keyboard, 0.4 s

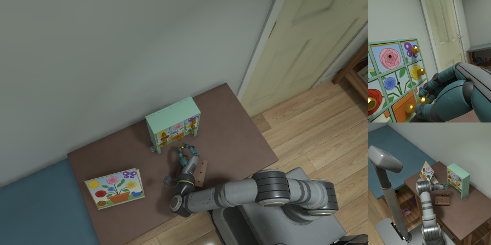R 17 967 327, -41 40 82, 81 -25 53, 8, tips 13 27 104, 20 47 105, 5 47 105. Base. Camera 1098, 2 91 41, 100 -2 0

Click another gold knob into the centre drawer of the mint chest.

> a3 r15 w19 i15 q1 j7 x8 thumb -1 -4 1 index 0 2 1 middle 0 1 1
